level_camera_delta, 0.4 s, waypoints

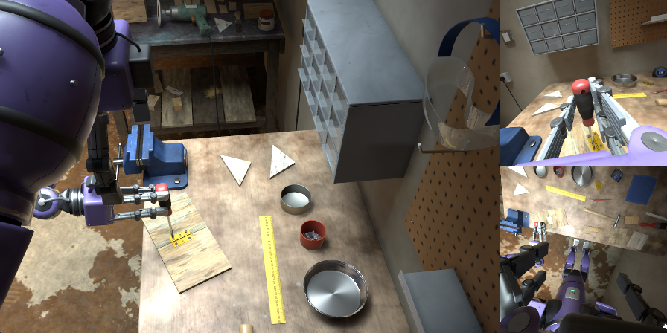R -161 418 407, 0 100 0, 12 0 -99, 128. L -214 861 711, 96 16 21, 22 -5 -97, 31. Camera 1042, 0 73 69, 100 0 0

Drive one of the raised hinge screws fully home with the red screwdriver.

R501500501500500500501 L500505506501553502469
